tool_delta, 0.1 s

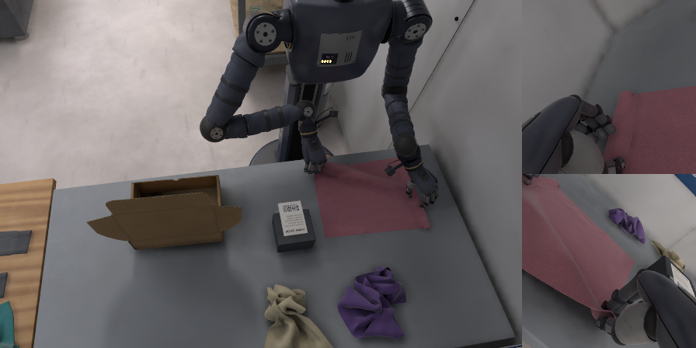R 231 1172 689, 5 99 -16, 31 -17 -94, 0, tips 17 42 124, 22 52 126, 7 47 125, -13 47 122, -27 49 109. L 572 1176 572, 11 99 -12, -67 16 72, 31, tips 15 -24 125, 21 -70 125, 4 -70 125, -12 -71 121, -28 -73 109. Base. Camera 1196, 2 87 49, 100 -3 0

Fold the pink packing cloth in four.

R500500500t502533482i497479490m497491495r500500500l500500500 L498499501500500500499t500500500i500501501m500500500r500500500l500500500 B500500500
